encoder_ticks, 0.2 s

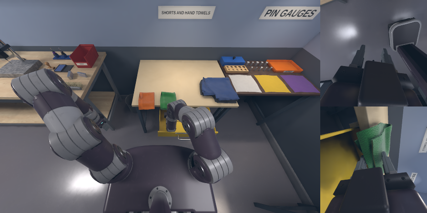R joints -23 58 58 67 22 -77 -88, 535 -76 800, 96 1 -28, 28 0 96, 46. L joints 40 22 27 113 1 16 -66, 306 394 902, 1 0 -100, -43 -91 -1, 49. Torso joints 730. Base. Head 0 56. Camera 13 2 1593, 56 0 -83, 0 -100 0
1788,2711,2710,2806,2296,1172,1042,46,2502,2302,2360,3337,2056,2232,1299,49,730,0,0,2048,2049,2686

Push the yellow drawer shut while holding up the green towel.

1788,2699,2712,2816,2296,1173,1041,37,2502,2302,2360,3337,2056,2233,1300,49,730,0,0,2048,2049,2686
